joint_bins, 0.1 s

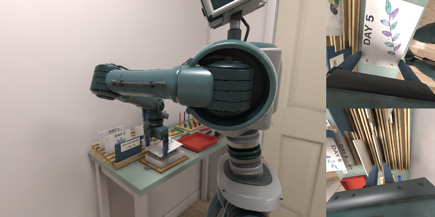R joints 102 64 -114 106 -89 77 -23, 436 -326 149, 0 -1 -100, 90 -44 0, 17. L joints 91 -10 -113 93 86 -61 -15, 321 -137 77, 4 -11 -99, -87 48 -8, 104. Torso joints 479. Base. Camera 62 627 452, 27 -93 -23, -96 -28 -1

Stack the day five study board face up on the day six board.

130 127 123 128 129 125 128 39 126 127 127 126 128 128 127 221 127 128 128 128
